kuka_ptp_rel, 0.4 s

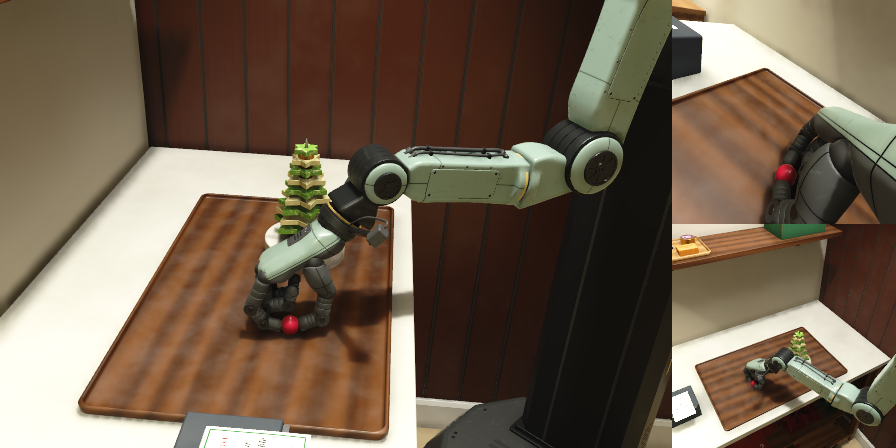R joints 26 5 93 -1 -59 18, 583 -217 12, 11 13 -99, 76 -65 0, 9, tips 22 35 128, 24 75 130, 8 52 85, -13 49 75. Torso joints 735. Base. Camera 1125 385 624, -64 -61 -47, -70 71 4

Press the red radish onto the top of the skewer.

PTP_REL {A1 2.73, A2 0.09, A3 9.10, A4 1.92, A5 -9.18, A6 -3.00}
GRIP(0.0)
SET_middle({middle_x 0.0, middle_y -0.4, middle_z -5.2})
SET_ring({ring_x 0.0, ring_y 1.0, ring_z -3.7})
